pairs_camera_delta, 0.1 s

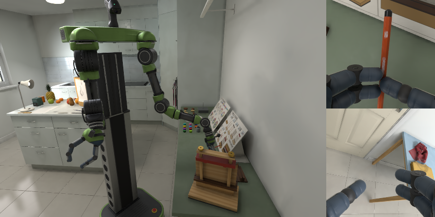R -346 213 721, -42 81 -41, -84 -52 -16, 38, tips 0 -28 145, 12 27 146, -12 27 147. L 373 316 1396, 22 78 58, 24 54 -81, 0, tips 0 8 128, 12 -7 130, -12 -6 130. Base. Camera 1618, -3 -95 -32

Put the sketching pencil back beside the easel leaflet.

R: position x=+0 y=+0 z=+0 grip=-1 thumb thumb_x=+0 thumb_y=+0 thumb_z=+0 index index_x=+0 index_y=+0 index_z=+0 middle middle_x=+0 middle_y=+0 middle_z=+0 | L: position x=+5 y=+3 z=+19 rotation rx=-8.0 ry=-17.4 rz=-7.2 thumb thumb_x=+0 thumb_y=-9 thumb_z=-2 index index_x=+0 index_y=+18 index_z=-18 middle middle_x=+0 middle_y=+17 middle_z=-18 | base forward=+0 left=+0 turn_left=+0.0
